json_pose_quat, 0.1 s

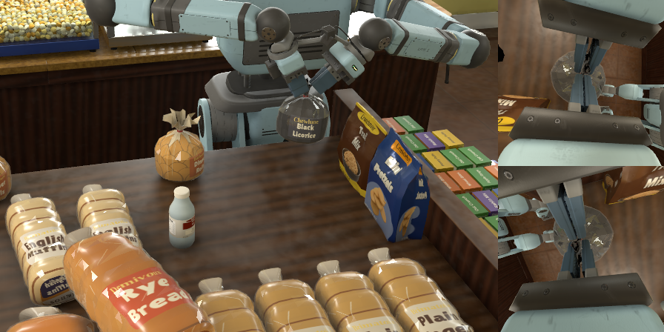R 588 -155 179, 2 42 -91, 100 -4 0, 8. L 591 -107 184, -2 -74 -67, -100 3 -1, 1. Camera 2099 -785 941, -81 28 -51, 30 95 4
{"right": {"position": [0.588, -0.155, 0.179], "rotation": [0.148, -0.705, -0.676, -0.155], "gripper": 0.008}, "left": {"position": [0.591, -0.107, 0.184], "rotation": [0.290, 0.635, -0.657, 0.285], "gripper": 0.001}}

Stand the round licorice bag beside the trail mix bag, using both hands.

{"right": {"position": [0.586, -0.123, 0.167], "rotation": [0.146, -0.713, -0.668, -0.157], "gripper": 0.007}, "left": {"position": [0.589, -0.077, 0.170], "rotation": [0.297, 0.624, -0.669, 0.275], "gripper": 0.003}}
